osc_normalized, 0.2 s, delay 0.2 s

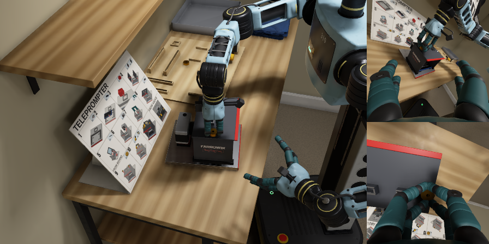R 444 118 165, 0 0 -100, 2 100 0, 0, tips 19 -5 131, 19 3 130, -19 4 131, -19 -2 130. L 314 292 214, 48 -85 -20, -68 -51 53, 112, tips 19 66 131, 19 -66 131, -19 -66 131, -19 66 131. Base. Camera 521 958 1024, 1 -72 -69, -100 3 -5

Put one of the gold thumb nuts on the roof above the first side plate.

[0.000, -0.001, 0.000, -0.003, 0.003, -0.655, 1.00, 0.000, 0.000, 0.000, 0.000, 0.000, 0.000, 0.000, 0.000, 0.000, 0.000, 0.000, 0.000, 0.000, 0.000, 0.000, 0.000, 0.000, 0.000, -1.00, 0.000, 0.000, 0.000, 0.000, 0.000, 0.000, 0.000, 0.000, 0.000, 0.000, 0.000, 0.000, 0.000, 0.000, 0.000]
